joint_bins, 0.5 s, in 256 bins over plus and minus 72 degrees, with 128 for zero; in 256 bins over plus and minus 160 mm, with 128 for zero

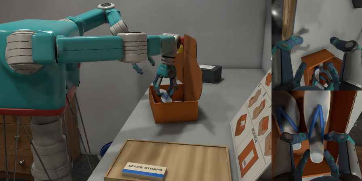R joints 95 10 -78 54 98 -89 -74, 491 42 72, -14 -1 -99, -73 68 10, 47, tips 0 -32 121, 28 0 121, 0 29 121, -28 0 121. L joints 92 78 -84 141 59 -74 -42, 434 250 143, 55 1 -84, 57 73 38, 79, tips 0 46 123, 47 0 123, 0 -47 123, -46 0 123. Torso joints 309. Base. Camera 354 -1105 447, 2 96 -30, 100 -3 -4

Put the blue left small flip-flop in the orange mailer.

121 124 124 122 123 135 125 65 128 128 128 129 128 129 128 128 128 128 128 128 128 128 128 128 127 128 128 161 128 128 128 128 128 128 128 128 128 128 128 128 129 128 128 128
